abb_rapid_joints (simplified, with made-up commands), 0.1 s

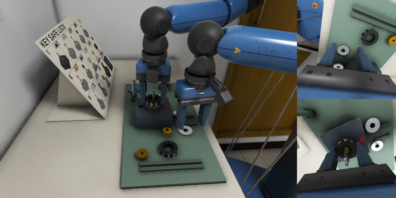R joints -26 23 66 0 -89 -52, 521 -5 90, 0 -1 -100, -98 21 0, 49. L joints -19 1 93 0 -94 -63, 427 99 79, 0 0 -100, 99 14 0, 52. Torso joints 815. Base. Camera 576 501 426, -7 -83 -55, -100 7 1
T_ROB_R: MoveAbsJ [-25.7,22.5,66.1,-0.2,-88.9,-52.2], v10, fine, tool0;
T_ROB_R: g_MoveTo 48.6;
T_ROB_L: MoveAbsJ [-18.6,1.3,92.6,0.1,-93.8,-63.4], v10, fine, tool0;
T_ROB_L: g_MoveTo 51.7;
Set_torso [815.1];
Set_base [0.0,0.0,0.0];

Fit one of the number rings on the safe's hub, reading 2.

T_ROB_R: MoveAbsJ [-25.7,22.7,64.0,-0.2,-86.8,-52.2], v100, fine, tool0;
T_ROB_R: g_MoveTo 36.2;
Set_base [-0.1,0.2,0.0];
